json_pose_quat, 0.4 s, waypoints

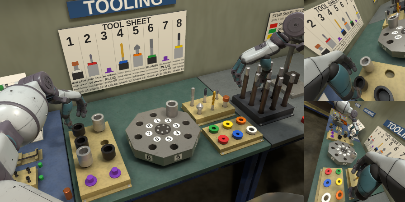R 722 -334 245, 1 0 -100, 55 84 1, 45, tips 22 25 153, 34 91 155, 9 91 154. L 944 324 119, 0 0 -100, -76 65 0, 56, tips 21 -20 153, 34 -96 154, 9 -96 154. Base. Camera 64 318 766, 77 -29 -57, -37 -93 -4
{"right": {"position": [0.722, -0.334, 0.245], "rotation": [0.002, 0.287, 0.958, 0.002], "gripper": 0.045, "thumb": [0.022, 0.025, 0.153], "index": [0.034, 0.091, 0.155], "middle": [0.009, 0.091, 0.154]}, "left": {"position": [0.944, 0.324, 0.119], "rotation": [0.001, -0.418, 0.908, 0.001], "gripper": 0.056, "thumb": [0.021, -0.020, 0.153], "index": [0.034, -0.096, 0.154], "middle": [0.009, -0.096, 0.154]}, "base": [0.000, 0.000, 0.000]}

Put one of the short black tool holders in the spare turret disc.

{"right": {"position": [0.722, -0.335, 0.244], "gripper": 0.046, "index": [0.034, 0.091, 0.154]}, "left": {"position": [0.943, 0.325, 0.087], "rotation": [0.003, -0.418, 0.908, 0.002], "index": [0.034, -0.095, 0.154], "middle": [0.009, -0.095, 0.154]}}
